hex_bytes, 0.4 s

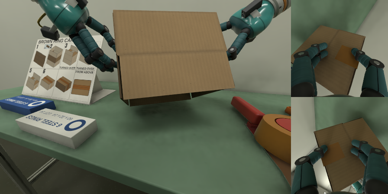R 192 -14 345, -70 65 29, 24 59 -77, 61, tips 0 -40 146, 12 38 146, -12 37 146. L -88 -4 293, 53 68 50, -4 -57 82, 61, tips 0 40 145, 12 -38 146, -12 -38 147. Base. Head -8 22. Camera 175, 0 37 93, 100 0 0

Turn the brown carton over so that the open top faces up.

8168158295727A1A248328008008008008008008007FA80C81A7F1821A8B7A55E27BD80080080080080080080080C7F5800800800800800
